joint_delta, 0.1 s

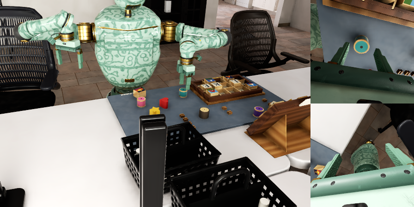R joints 123 74 -77 133 -119 135 -137, 397 -304 195, 1 -1 -100, -51 -86 0, 110. L joints 109 65 -88 129 127 -112 22, 450 268 78, 1 0 -100, 98 20 1, 62. Torso joints 143. Base. Camera 1687 -102 681, -86 15 -49, 16 99 3

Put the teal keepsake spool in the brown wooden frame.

R500501500500501499500500 L500495499498497504507500 B500500500
